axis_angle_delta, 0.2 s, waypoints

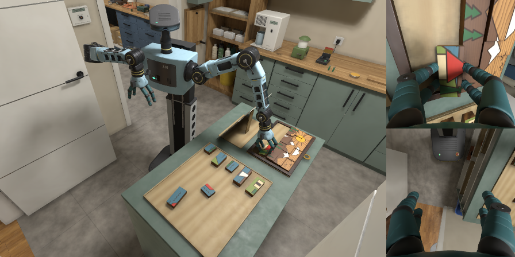R 348 29 1169, 0 0 -100, 0 100 0, 112, tips 19 -66 131, 19 66 131, -19 66 131, -19 -66 131. L 115 690 900, 8 31 -95, 26 91 32, 39, tips 19 27 131, 19 -28 131, -19 -28 131, -19 28 131. Base. Camera 1062 682 1787, -67 -33 -66, -46 89 2

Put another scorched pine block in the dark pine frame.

right position: 0.0 0.0 0.0; rotation: 0.66 -0.75 0.02 0.1
left position: 0.0 -0.1 0.2; gripper: 4.5; thumb: 0.0 0.3 0.0; index: 0.0 -0.4 0.0; middle: 0.0 -0.4 0.0; ring: 0.0 0.3 0.0
base: 0.0 0.0 0.0
